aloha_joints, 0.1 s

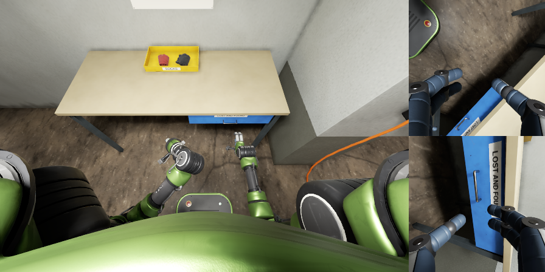R joints -2 -15 97 -1 -59 3, 522 -209 782, 89 0 -45, 45 0 89, 32, tips 0 -25 145, 12 24 147, -12 24 147. L joints -47 -18 138 -62 -102 -117, 350 141 982, 26 22 -94, 72 60 34, 43, tips 0 31 145, 12 -29 147, -12 -30 147. Torso joints 658. Base. Head 0 63. Camera 95 0 1644, 45 0 -89, 0 -100 0
[-0.824, -0.318, 2.403, -1.088, -1.784, -2.048, 0.34, 0.000, 0.031, 0.145, 0.012, -0.029, 0.147, -0.012, -0.030, 0.147, -0.042, -0.260, 1.701, -0.018, -1.038, 0.046, 0.25, 0.000, -0.025, 0.145, 0.012, 0.024, 0.147, -0.012, 0.024, 0.147, 0.658, 0.000, 0.000, 0.000, 0.000, 1.100]

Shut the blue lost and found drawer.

done
